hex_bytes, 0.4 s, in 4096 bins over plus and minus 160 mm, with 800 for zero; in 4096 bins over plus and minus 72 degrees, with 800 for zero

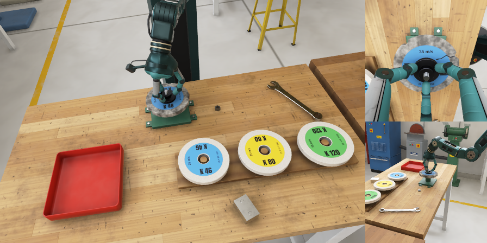R -106 586 607, 0 100 0, 39 0 92, 41, tips 0 -28 152, 25 14 152, -25 14 152. Base. Camera 697, -7 77 63, 100 9 0

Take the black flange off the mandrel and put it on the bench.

800800800800800800CCE8008068057B47D97FF84C7D97FF800800800
